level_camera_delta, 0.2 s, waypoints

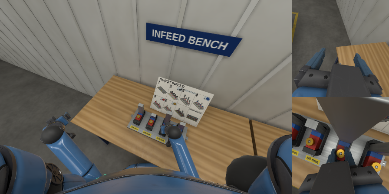R 141 767 305, -5 87 49, 99 0 10, 28. L -517 586 275, -56 60 57, 68 -5 73, 94. Base. Camera 851, 0 79 61, 100 0 0

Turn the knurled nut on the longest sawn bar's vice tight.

R499500500500541501472 L500500500 B500500500
